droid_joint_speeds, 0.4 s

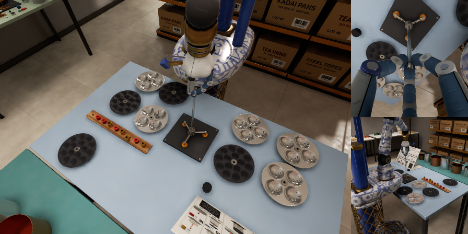R joints -7 10 20 113 -4 58 -156, 407 164 1078, -1 0 -100, -100 -8 1, 4, tips 0 -11 147, 10 5 148, -7 4 147. Torso joints 585. Base. Camera 783 338 1515, -48 -33 -82, -53 85 -3

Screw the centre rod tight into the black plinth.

[-0.12, -0.02, -0.13, 0.02, 0.02, -0.02, 1.25, 1.00, 0.000, 0.006, -0.006, -0.009, -0.004, -0.005, 0.009, -0.006, -0.007, 0.000, 0.000, 0.000, 0.000]
